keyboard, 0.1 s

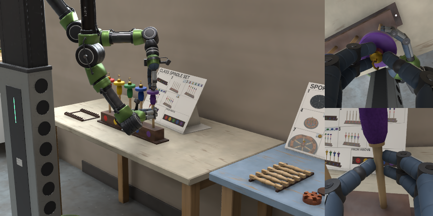R -50 595 2127, 63 0 78, 78 0 -63, 6, tips 0 -12 145, 12 12 146, -12 12 146. L -45 477 2129, -1 100 4, 18 4 -98, 9, tips 0 13 144, 12 -12 146, -12 -13 146. Base. Camera 740, 0 26 96, 100 0 0

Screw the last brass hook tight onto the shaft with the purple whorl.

R> q3 x6 L> a1 e12 x9 thumb 0 -1 -1 middle 0 1 -1
